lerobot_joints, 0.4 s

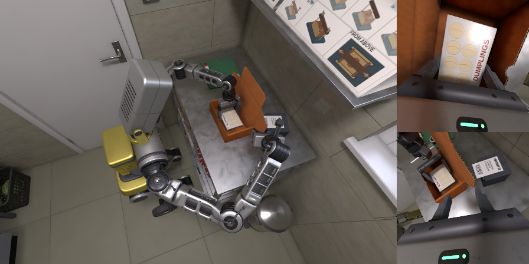R joints 89 49 -55 86 -74 83 -23, 531 -184 208, 32 63 -71, 89 -45 0, 56. L joints 92 24 -83 79 -79 84 -37, 509 39 49, 0 -30 -95, -100 3 -1, 94. Torso joints 277. Base. Camera 129 -431 933, 18 43 -88, 93 -38 0
{"right_j1.pos": 88.6, "right_j2.pos": 49.2, "right_j3.pos": -55.0, "right_j4.pos": 85.8, "right_j5.pos": -74.3, "right_j6.pos": 82.8, "right_j7.pos": -23.2, "right_grip.pos": 51, "left_j1.pos": 92.4, "left_j2.pos": 23.7, "left_j3.pos": -82.7, "left_j4.pos": 78.5, "left_j5.pos": -79.3, "left_j6.pos": 84.1, "left_j7.pos": -36.8, "left_grip.pos": 85, "t1.pos": 276.9, "forward.pos": 0.0, "left.pos": 0.0, "turn_left.pos": 0.0}

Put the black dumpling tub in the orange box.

{"right_j1.pos": 88.6, "right_j2.pos": 49.2, "right_j3.pos": -55.0, "right_j4.pos": 85.8, "right_j5.pos": -74.3, "right_j6.pos": 82.8, "right_j7.pos": -23.2, "right_grip.pos": 51, "left_j1.pos": 90.4, "left_j2.pos": 24.1, "left_j3.pos": -83.5, "left_j4.pos": 79.2, "left_j5.pos": -80.7, "left_j6.pos": 82.2, "left_j7.pos": -37.0, "left_grip.pos": 76, "t1.pos": 277.0, "forward.pos": 0.0, "left.pos": 0.0, "turn_left.pos": 0.0}
